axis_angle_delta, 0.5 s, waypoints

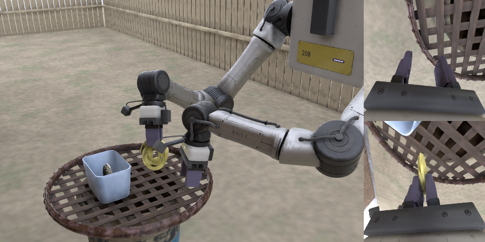R 591 -143 580, 19 33 -92, -68 -63 -37, 9. L 561 11 530, 17 -5 -98, -28 -96 0, 45. Camera 992 780 1052, -44 -82 -38, -88 48 -3

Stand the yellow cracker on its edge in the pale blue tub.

right position: 4.4 -3.2 3.7; rotation: -0.30 0.38 -0.87 20.8; gripper: 0.7
left position: -3.2 3.5 2.8; rotation: 0.15 0.98 0.13 0.3
